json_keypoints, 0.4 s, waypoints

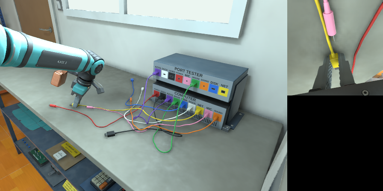R 488 244 16, -24 36 -90, -83 -56 0, 14. Base. Camera 99 -491 465, 68 57 -46, 65 -76 1
{"arm": {"points": [516.6, 201.3, 124.4, 502.1, 253.4, 15.9, 474.1, 234.6, 15.9]}, "base": [0.0, 0.0, 0.000]}

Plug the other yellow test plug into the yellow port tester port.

{"arm": {"points": [517.0, 201.8, 169.8, 496.9, 250.0, 61.3, 480.3, 238.9, 61.3]}}
